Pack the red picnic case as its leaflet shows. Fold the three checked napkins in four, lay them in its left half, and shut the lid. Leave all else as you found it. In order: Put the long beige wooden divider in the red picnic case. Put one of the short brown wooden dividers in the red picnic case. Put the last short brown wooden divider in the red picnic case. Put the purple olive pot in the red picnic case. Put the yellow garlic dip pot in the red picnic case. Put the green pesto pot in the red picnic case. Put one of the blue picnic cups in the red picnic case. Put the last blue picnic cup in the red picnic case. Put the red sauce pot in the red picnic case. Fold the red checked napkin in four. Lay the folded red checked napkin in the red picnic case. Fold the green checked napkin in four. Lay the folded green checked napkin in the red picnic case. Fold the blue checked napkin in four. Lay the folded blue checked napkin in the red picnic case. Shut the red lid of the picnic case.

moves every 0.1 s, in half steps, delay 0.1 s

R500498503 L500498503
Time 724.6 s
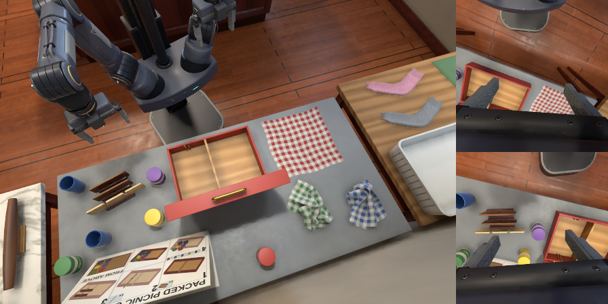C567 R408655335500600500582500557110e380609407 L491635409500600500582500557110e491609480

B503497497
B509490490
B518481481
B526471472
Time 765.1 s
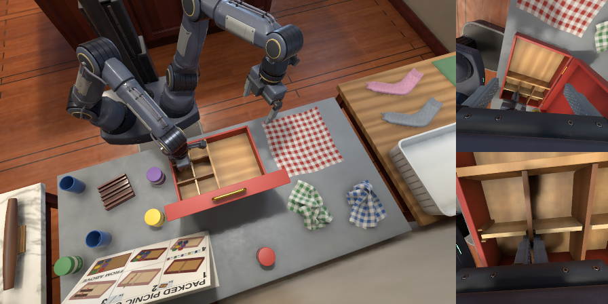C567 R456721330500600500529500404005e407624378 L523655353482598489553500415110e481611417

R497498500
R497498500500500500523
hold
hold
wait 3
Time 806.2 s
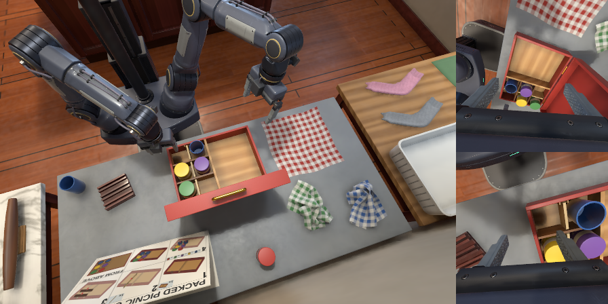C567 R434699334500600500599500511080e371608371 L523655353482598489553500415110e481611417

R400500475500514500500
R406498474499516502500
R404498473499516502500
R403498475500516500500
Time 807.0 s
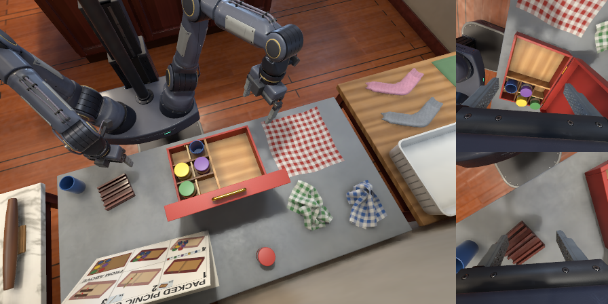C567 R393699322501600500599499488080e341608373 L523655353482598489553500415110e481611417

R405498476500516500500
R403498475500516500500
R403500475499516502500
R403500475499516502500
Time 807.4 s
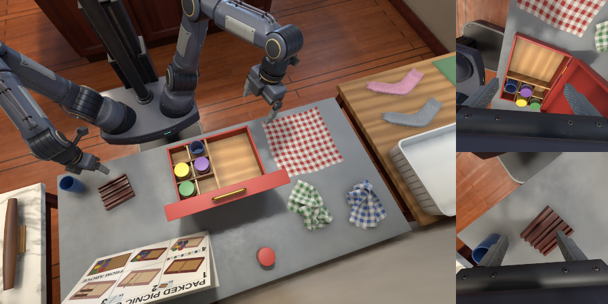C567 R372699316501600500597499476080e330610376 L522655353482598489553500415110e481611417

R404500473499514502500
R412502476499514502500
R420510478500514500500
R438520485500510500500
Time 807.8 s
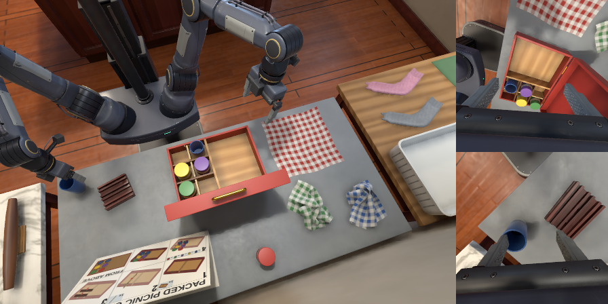C567 R352700310501600500594499466080e326611378 L522655353482598489553500415110e481611417

R457532489499506502500
R475540496499504502500
R488546499
R497544500e545490472
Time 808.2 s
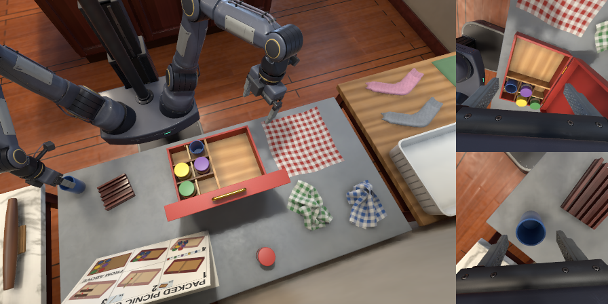C567 R344707308500600500592499461080e331610374 L522655353482598489553500415110e481611417

R500536500e540492475
R502526501
R499516502500500500500
R499508502
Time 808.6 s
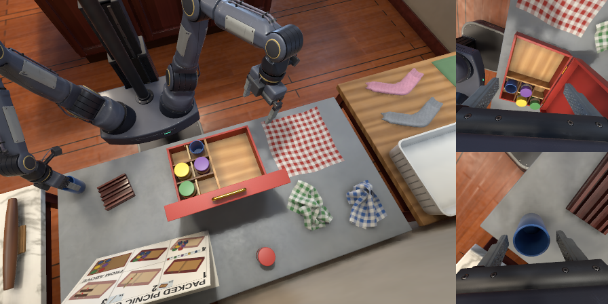C567 R344715307500600500592500461080e337609370 L523655353482598489553500415110e481611417

hold
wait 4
R500500503
hold
hold
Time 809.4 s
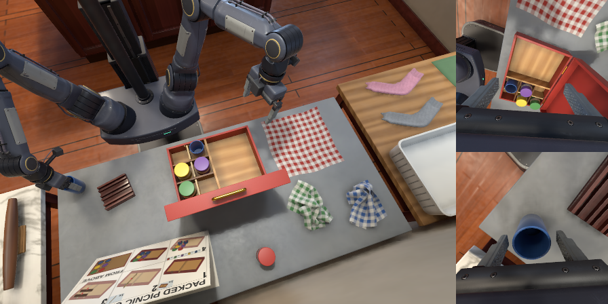C567 R344715308500600500592500462080e338609369 L522655353482598489553500415110e481611417

hold
R500498503500500500471
hold
hold
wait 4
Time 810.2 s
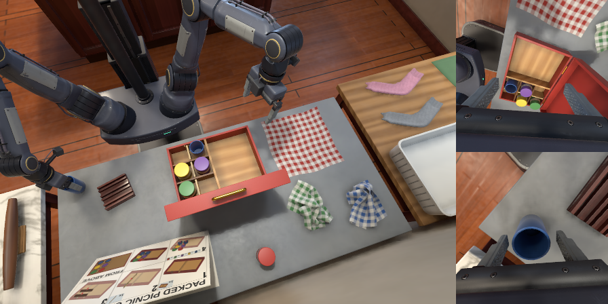C567 R344715308500600500592500462072e338609369 L522655353482598489553500415110e481611417

hold
hold
hold
R499500502500500500494
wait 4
R499492502
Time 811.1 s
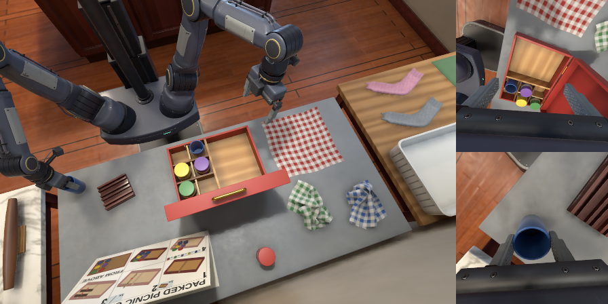C567 R344715308500600500592500462056e338609369 L523655353482598489553500415110e481611417

R499484502
R499470502
R499456502
R500436500
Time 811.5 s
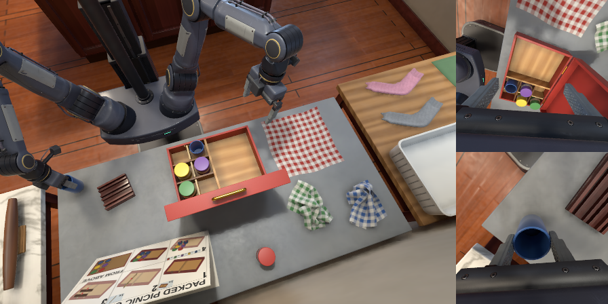C567 R344709308500600500592500462056e333609373 L522655353482598489553500415110e481611417

R502422501
R509420505
R519424508
R539440512
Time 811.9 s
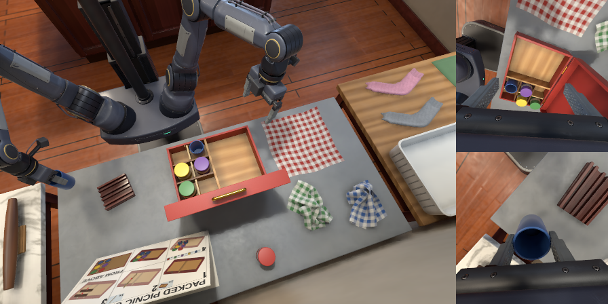C567 R347693308500600500592500462056e322612379 L522655353482598489553500415110e481611417

R556460519
R575478524
R589492526
R595498529
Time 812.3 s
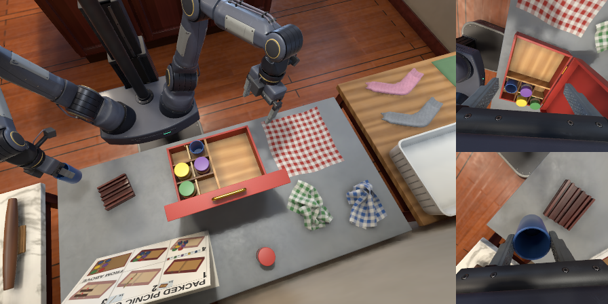C567 R362687313500600500592500462056e323612378 L522655353482598489553500415110e481611417

R596500530
R595500529
R595498529
R596498527
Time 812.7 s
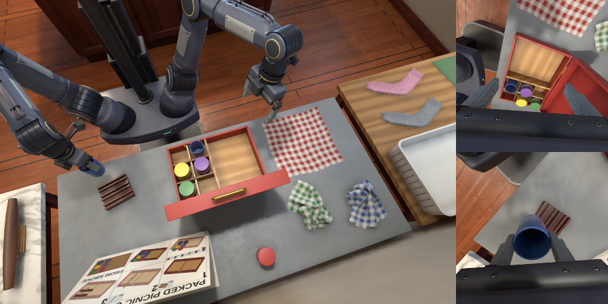C567 R382688319500600500592500462056e332609375 L523655353482598489553500415110e481611417

R597498528
R595500529e568488495
R596500530
R595498529
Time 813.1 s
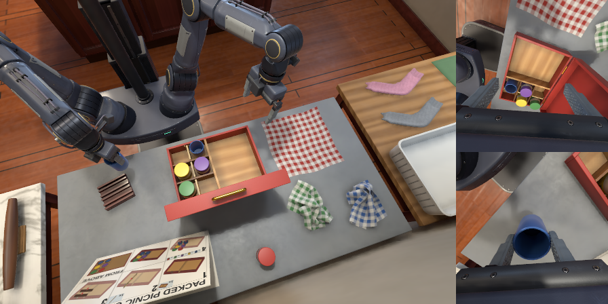C567 R404688325500600500592500462056e347607373 L523655353482598489553500415110e481611417

R593498527
R595498529
R595498529
R595498529
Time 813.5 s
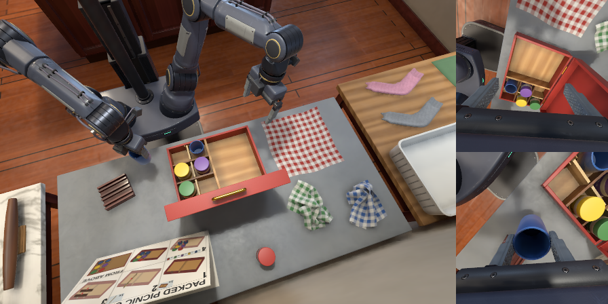C567 R425688331500600500592500462056e362607373 L523655353482598489553500415110e480611417

R592500529
R586504527
R575510524
R554522515
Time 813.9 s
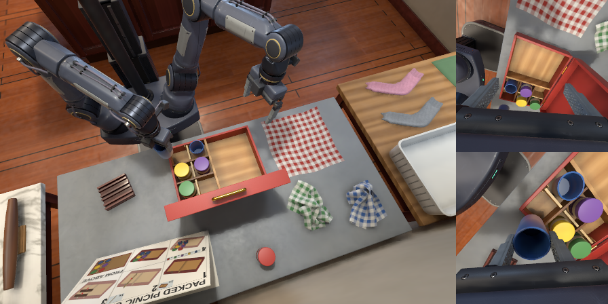C567 R443689336500600500592500462056e377609373 L523655354482598488553500415110e480611417

R537532511
R518542506
R505548504500502500500
R499552502
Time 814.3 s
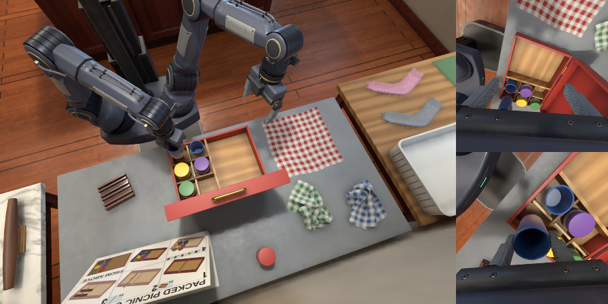C567 R449698338500600500592500461056e384612373 L523655353482598488553500415110e480611417

R497550500e520508500
R497544500
R497538500
R497534500
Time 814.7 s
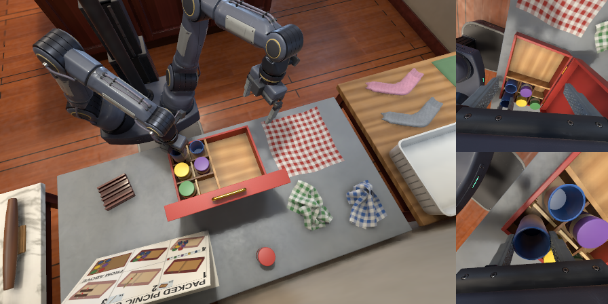C567 R449708338500600500592500461056e388613372 L523655354482598488553500415110e480611417

R496528502
R496520502
R499512502
R499506502
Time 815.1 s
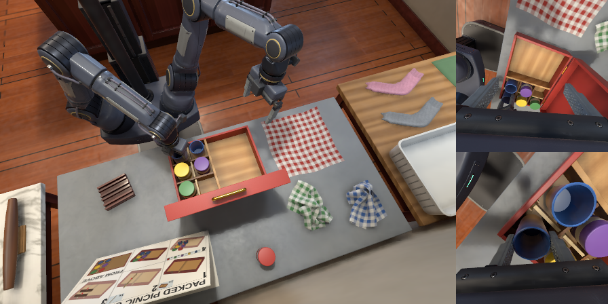C567 R449713338500600500592500461056e390614371 L523655353482598488553500415110e480611417

R497502500
R497500500
hold
hold
R499500502500500500514
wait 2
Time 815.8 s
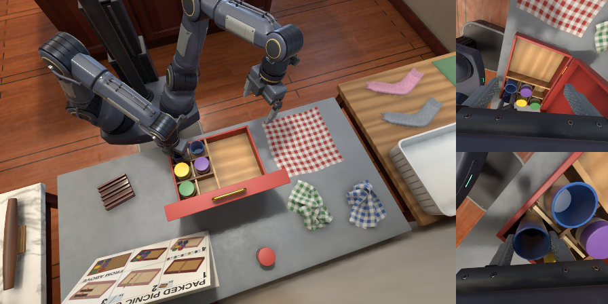C567 R449713338500600500592500461056e391615371 L523655353482598488553500415110e480611417

hold
hold
hold
R496496502 L497498500500498500500
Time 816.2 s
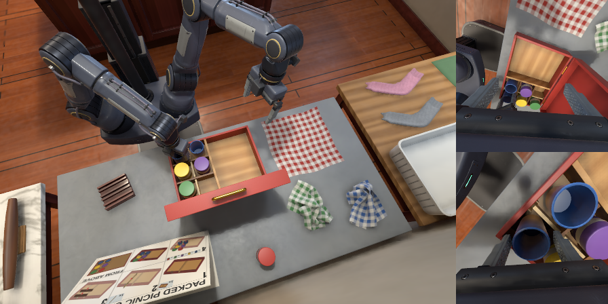C567 R449714338500600500592500461070e391615371 L523655353482598489553500415110e480611417

R496490502 L499498502500494500500
R497478500 L499496502500488500500
R499466502 L499496502501482498500
R497452500 L502496501501474498500
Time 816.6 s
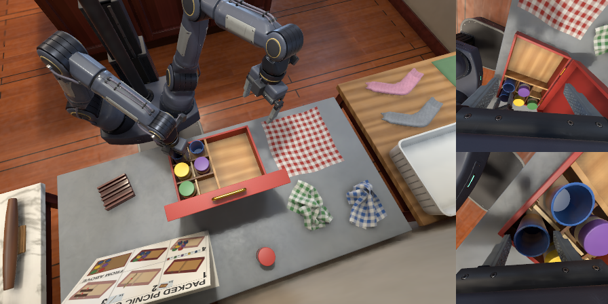C567 R449710338500600500592500461070e389614372 L523655353484598488561500420110e480611418

R494440501498498499500 L503496500501470498500
R483436499500496500500 L503496500501466498500
R467440497500492500500 L503496500503464500500
R447450494500488500500 L503496500503464500500
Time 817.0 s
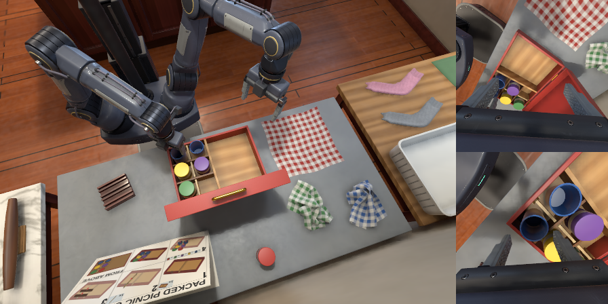C567 R446697337500600500593500464070e381610373 L524654353488598485578501438110e480611419

R429462493500484500500 L503496500501466498500
R415472489500482500500 L504496501501466498500
R407480488500480500500 L504496501501466498500
R403484487500478500500 L504496501501464498500
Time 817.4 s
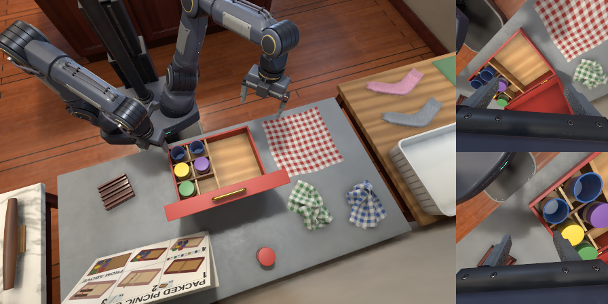C567 R429690335501600500597499477070e364607373 L526654353492598484592501460110e480610420

R402486489499478502500 L503494500500464500500
R402484489499478502500 L504494501503466500500
R402484489502478501500 L504496501503466500500
R402484489502478501500 L503496500501466498500
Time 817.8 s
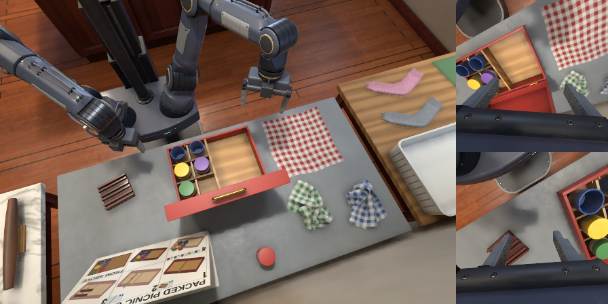C567 R408687332501600500600499493070e345607374 L527653353496599484599501485110e479610420

R400484488499478502500 L503496502501464498500
R402484489499478502500 L505496504501464498500
R402484489500478500500 L506496502501466498500
R403484487500478500500 L504496501501468498500
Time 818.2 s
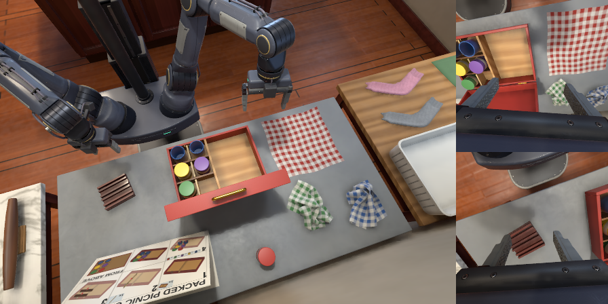C567 R387684329501600500599499510070e326611377 L528653353502599485599500512110e479610421

R403484487499478502500 L503496500502472501500
R409486490500478503500e437530519 L502496501502478501500
R421488491500482503500e446528514 L503498502501486498500
R442490493499486502500 L500498503501494498500
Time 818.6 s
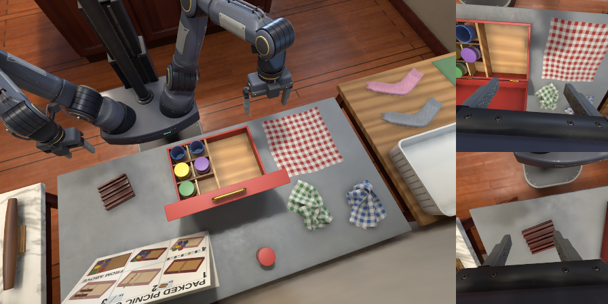C567 R368681326500600500597500525070e312617381 L529652353504599487596500528110e479611420

R459490493500490500500 L499498502500496500500
R477494497
hold
R498500503499500502500
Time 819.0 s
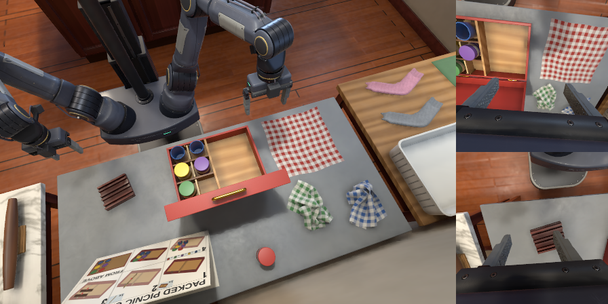C567 R362680325501600500595499530070e309619382 L529652352504599487595500530110e479610420

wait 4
L500500503
hold
hold
hold
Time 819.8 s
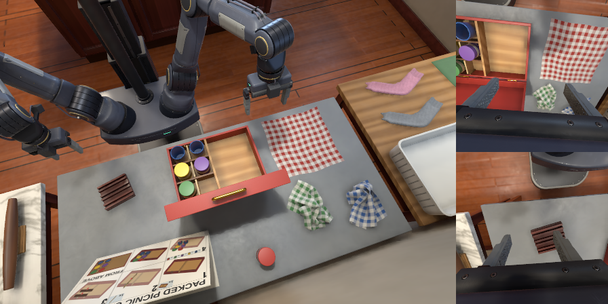C567 R362680325500600500595500530070e308619383 L529652353504599487595500530110e479610420

B499502499
B497507494
B495515488
B492524482
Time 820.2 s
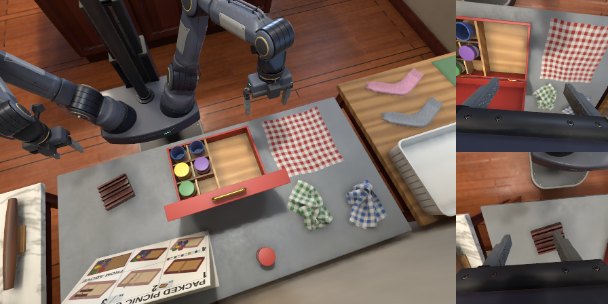C567 R363680328500600500596500528070e311619386 L530652352504599487596500528110e482610421

B489532476
B486539470
B484546464
B482552459
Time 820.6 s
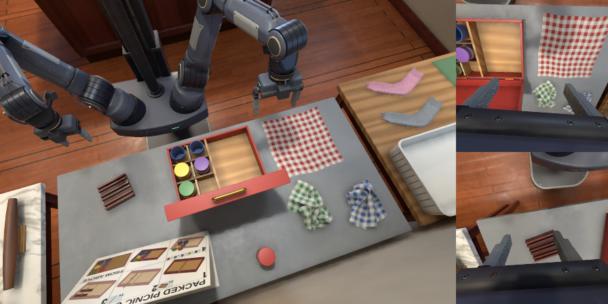C567 R370680341500600500598500520070e322619404 L539652351503599487598500520110e496610424

L503500502 B481557456
R502498501 B480561453
B479563451
B478567448
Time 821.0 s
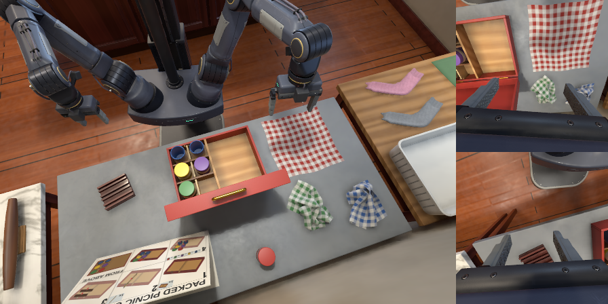C567 R382680361500600500600500506070e344619430 L551652347501599486600500506110e519610425

B478567448
B478566449
B478567448
B479564450
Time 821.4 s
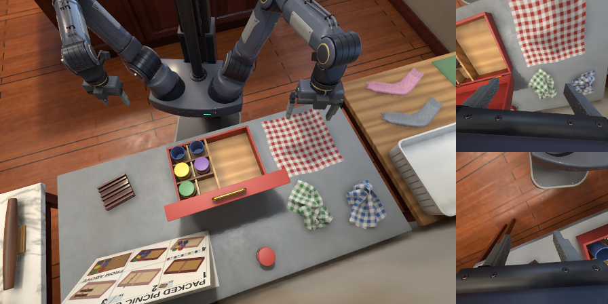C567 R400680381500600499600500490070e372619455 L564652342499599486600500491110e544610423

B480561453
B481556457
B483550461
B484546464
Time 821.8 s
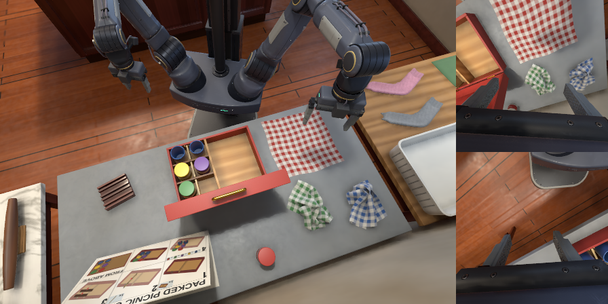C567 R417680396500600500597500477070e399619472 L575652335497599487597500478110e566610418

B487539470
B490530477
B492522483
B494515488
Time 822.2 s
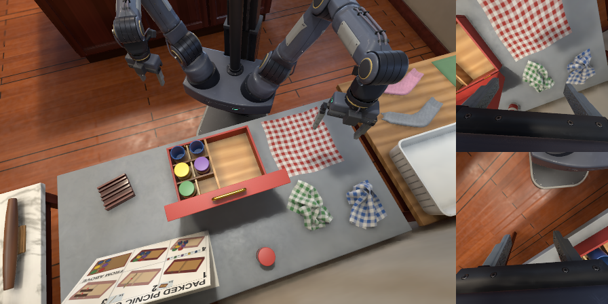C567 R427680403500600500595500470070e416619481 L580652330496599487595500470110e577610414

hold
hold
hold
hold
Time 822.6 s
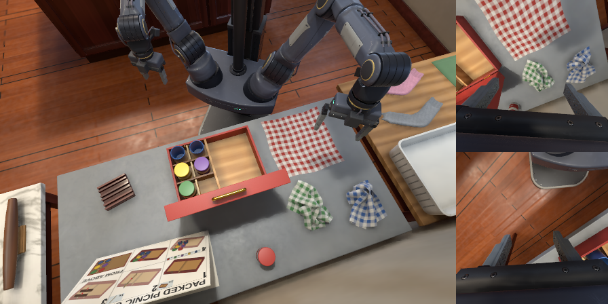C567 R428680404500600500595500469070e417619482 L580652330496599487595500469110e579610414

hold
hold
hold
L498504493497502500500
L496512482495504503476
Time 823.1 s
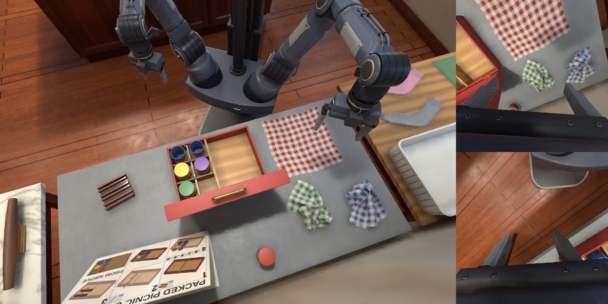C567 R428680404500600500595500469070e417619482 L580652329496599487595500469110e579610414

L496522466491508505500
L493530451487512507500
L490538439484514510500
L488544427480516512500
